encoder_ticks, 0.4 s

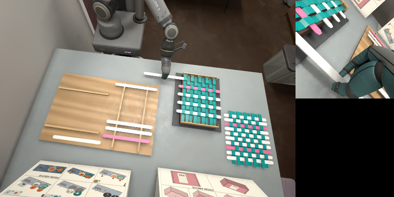R joints -75 19 -16 111 -44 41 93, 351 338 37, 0 0 -100, 100 -3 0, 5, tips 13 27 104, 13 52 105, 5 37 61. Torso joints 477. Base. Camera 717 257 690, -33 1 -94, -10 99 5
1193,2263,1860,3311,1551,2509,3108,5,13,27,104,13,52,105,5,37,61,477,0,0,2048

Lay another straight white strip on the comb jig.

1195,2303,1874,3252,1573,2529,3097,4,13,28,105,13,51,105,5,36,61,477,0,0,2048
